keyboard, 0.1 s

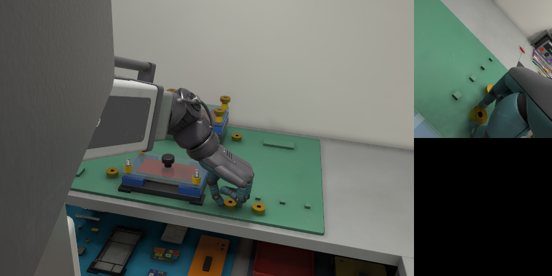R 76 513 685, 1 100 0, 100 -1 -6, 7, tips 16 28 121, 16 65 123, 6 34 82, -8 30 74, -17 31 65. Base. Camera 536, 3 47 88, 100 -5 0

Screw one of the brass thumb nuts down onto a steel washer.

> r2 x7 thumb 0 1 0 middle 0 0 -1 ring 0 0 -1 little 0 0 -1
